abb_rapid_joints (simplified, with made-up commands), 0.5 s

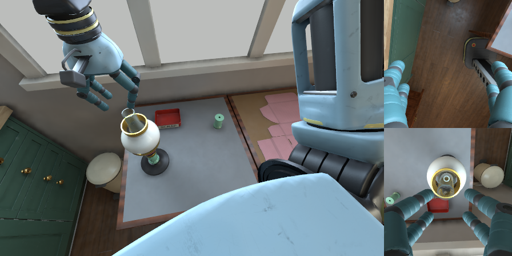R joints 139 12 -114 90 138 -83 -3, 407 0 387, 0 0 -100, 38 92 0, 40, tips 19 -27 131, 19 30 132, -19 30 132, -19 -30 132. L joints 29 134 -13 102 -47 102 -90, 299 458 461, 0 0 -100, 0 -100 0, 112, tips 19 66 131, 19 -66 131, -19 -66 131, -19 66 131. Torso joints 758. Base. Head -28 56. Camera 115 -32 626, 49 -27 -83, -47 -88 0
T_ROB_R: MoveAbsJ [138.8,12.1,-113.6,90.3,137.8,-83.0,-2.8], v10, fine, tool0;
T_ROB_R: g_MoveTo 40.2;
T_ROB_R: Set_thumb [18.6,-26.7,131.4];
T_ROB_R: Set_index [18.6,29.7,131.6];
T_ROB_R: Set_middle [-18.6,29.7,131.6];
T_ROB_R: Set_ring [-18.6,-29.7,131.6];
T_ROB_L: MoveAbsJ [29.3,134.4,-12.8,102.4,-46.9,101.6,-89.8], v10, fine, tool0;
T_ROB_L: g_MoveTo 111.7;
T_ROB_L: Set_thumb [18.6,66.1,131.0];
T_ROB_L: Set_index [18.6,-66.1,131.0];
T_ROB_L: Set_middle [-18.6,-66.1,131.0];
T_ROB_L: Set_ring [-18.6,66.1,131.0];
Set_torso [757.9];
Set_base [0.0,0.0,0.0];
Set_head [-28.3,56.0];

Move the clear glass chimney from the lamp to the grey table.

T_ROB_R: MoveAbsJ [138.9,12.4,-113.6,90.5,137.8,-83.1,-2.9], v10, fine, tool0;
T_ROB_R: g_MoveTo 24.3;
T_ROB_R: Set_thumb [18.6,-19.1,129.5];
T_ROB_R: Set_index [18.6,15.7,129.0];
T_ROB_R: Set_middle [-18.6,15.7,129.0];
T_ROB_R: Set_ring [-18.6,-15.7,129.0];
Set_base [0.1,0.1,0.0];
Set_head [-28.1,56.0];
